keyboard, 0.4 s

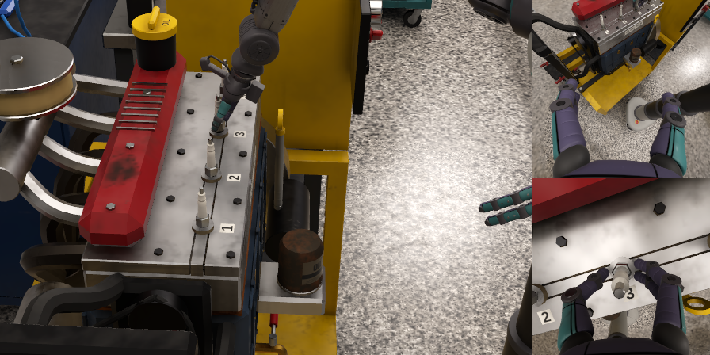R -68 763 1222, -38 92 11, 27 0 96, 26, tips 0 -19 96, 8 19 97, -8 18 96. L 270 536 721, -49 65 58, 75 -1 66, 83, tips 0 50 96, 8 -49 97, -8 -49 97. Camera 789, 1 58 81, 100 -1 0

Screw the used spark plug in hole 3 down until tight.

R> a1 f4 w1 k4 l16 x1
